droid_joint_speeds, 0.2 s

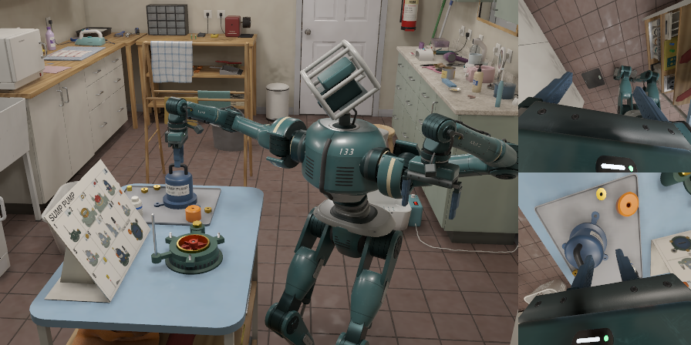R joints 92 108 -68 107 -83 111 61, 256 -544 195, 3 1 -100, 86 51 3, 40. L joints 168 70 -135 103 119 -115 29, 331 402 319, 0 0 -100, 0 -100 0, 110. Torso joints 326. Base. Camera 1560 783 924, -74 -55 -39, -59 80 0

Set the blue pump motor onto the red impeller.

[-0.66, 0.31, 0.44, -0.34, 0.06, -0.06, -0.52, 0.64, 0.00, -0.01, 0.00, 0.00, 0.01, 0.00, 0.00, 0.00, -0.001, 0.000, 0.000, 0.00]
